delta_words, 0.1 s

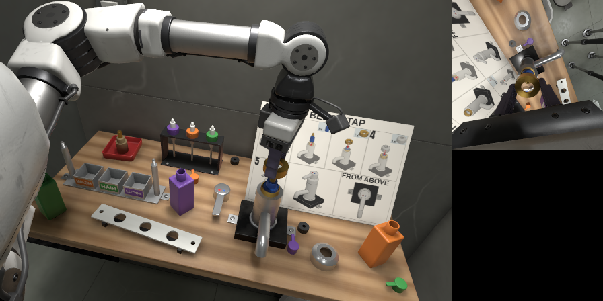R 124 365 427, 0 100 0, -44 0 -90, 46. Base. Camera 557, 5 62 78, 100 -8 0

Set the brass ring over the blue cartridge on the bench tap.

R right 1 down 6 near 1 tipaway 0 close 10
